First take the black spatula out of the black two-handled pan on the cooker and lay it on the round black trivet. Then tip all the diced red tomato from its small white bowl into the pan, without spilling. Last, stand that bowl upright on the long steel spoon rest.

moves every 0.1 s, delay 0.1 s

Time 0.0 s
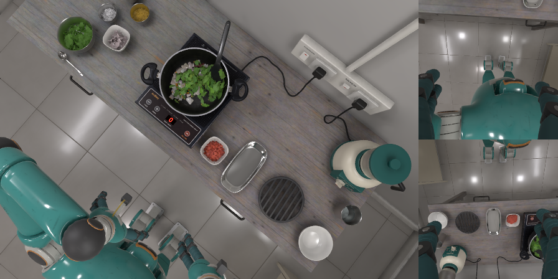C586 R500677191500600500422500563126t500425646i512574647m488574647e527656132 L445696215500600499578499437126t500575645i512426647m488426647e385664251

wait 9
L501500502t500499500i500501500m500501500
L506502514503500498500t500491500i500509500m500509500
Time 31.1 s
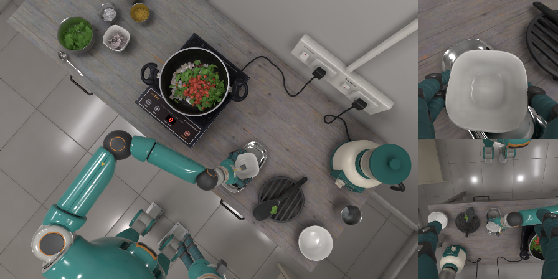C586 R500677191500600500422500563126t500425646i512574647m488574647e527656133 L534793245562576517526500403086t500552645i512447646m488451647e430733263

Lt500508500i500493500m500491500
Lt500515501i500485500m500483500
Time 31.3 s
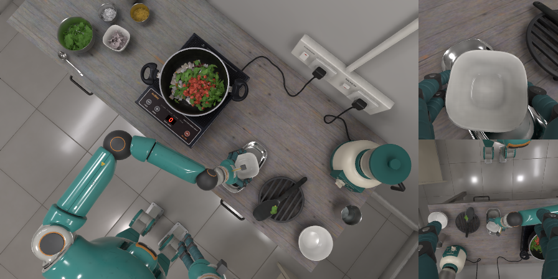C586 R500677191500600500422500563126t500425646i512574647m488574647e527656133 L534793245562576517526500403091t500555645i512445647m488448647e430733263

Li500489500
Lm500491499
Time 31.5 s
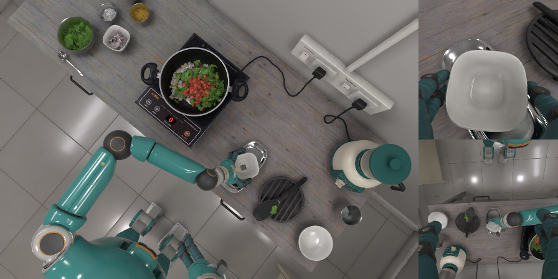C586 R500677191500600500422500563126t500425646i512574647m488574647e527656133 L534793245562576517526500403113t500565645i512435647m488436647e430733263

hold
hold
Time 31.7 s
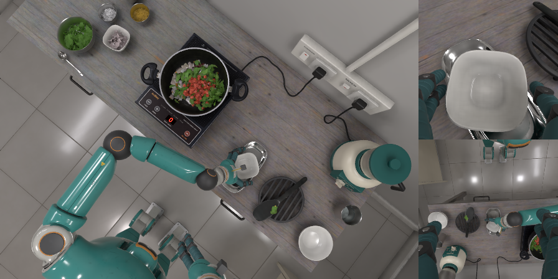C586 R500677191500600500422500563126t500425646i512574647m488574647e527656133 L534793245562576517526500403117t500568646i512434647m488434647e430733263

hold
Lt500499500
hold
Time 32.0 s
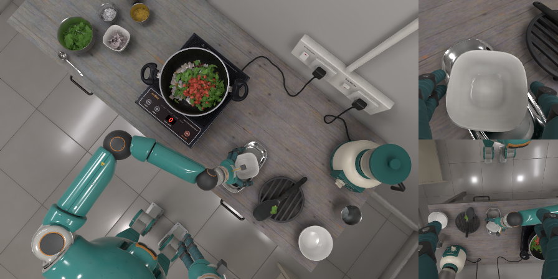C586 R500677191500600500422500563126t500425646i512574647m488574647e527656133 L534793245562576517526500403117t500568646i512434647m488434646e430733263

L497494499
L491484497
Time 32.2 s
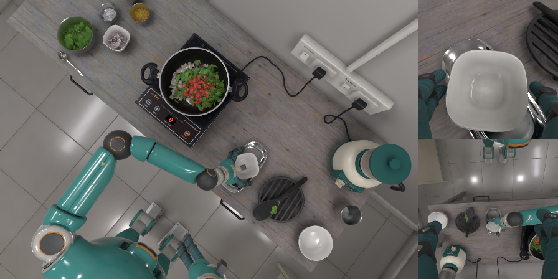C586 R500677191500600500422500563126t500425646i512574647m488574647e527656133 L534792245562576517526500403116t500567646i512434647m488434646e429733263

L487472496
L485464496
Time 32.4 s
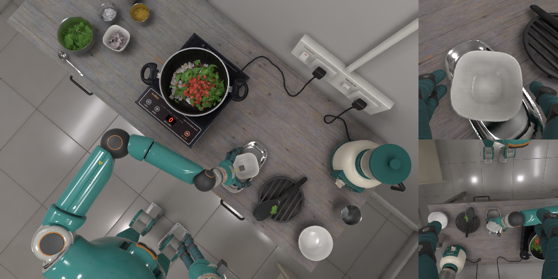C586 R500677191500600500422500563126t500425646i512574647m488574647e527656133 L531786244562576517526500403116t500567646i512434647m488434646e427730264

L485458496
L485454496
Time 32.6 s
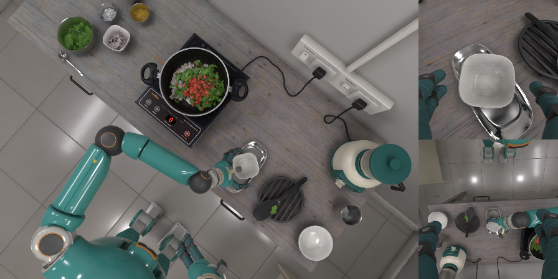C586 R500677191500600500422500563126t500425646i512574647m488574647e527656133 L528777243562576517526500403116t500567646i512434647m488434646e425725266

L487457496
L490466497500501500500
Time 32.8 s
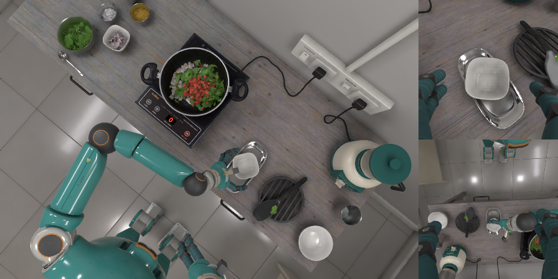C586 R500677191500600500422500563126t500425646i512574647m488574647e527656133 L525768242562576517526500403116t500567646i512434647m488434646e422719267

L494478498
hold
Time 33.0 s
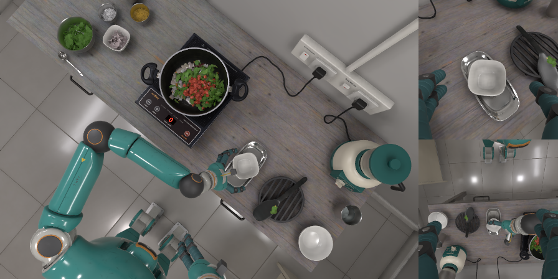C586 R500677191500600500422500563126t500425646i512574647m488574647e527656133 L523762242563576516525500403116t500567646i512434647m488434646e421716268

hold
L500501500
